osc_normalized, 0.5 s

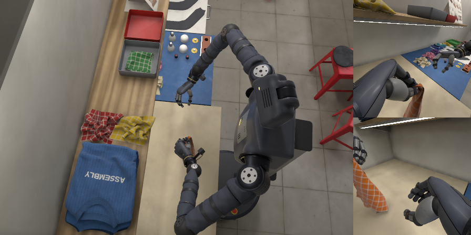R 397 -263 197, -23 64 -74, 87 48 14, 27, tips 15 26 124, 21 68 125, 4 68 125, -12 69 122, -28 70 109. L 350 -21 270, -15 -73 -66, -94 32 -14, 0, tips 13 -37 126, 19 -50 125, 5 -48 125, -13 -47 122, -27 -49 109. Base. Camera 326 503 1784, 6 -39 -92, -98 -19 1

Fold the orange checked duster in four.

[-0.001, 0.000, 0.002, 0.005, 0.005, 0.004, 0.42, 0.000, 0.000, 0.000, 0.000, 0.000, 0.000, 0.000, 0.000, 0.000, 0.000, 0.000, 0.000, 0.000, 0.000, 0.000, 0.000, 0.000, 0.000, 0.000, 0.000, 0.000, 1.00, 0.000, 0.000, 0.000, 0.000, 0.000, 0.000, 0.000, 0.000, 0.000, 0.000, 0.000, 0.000, 0.000, 0.000, 0.000, 0.000, 0.000, 0.000]
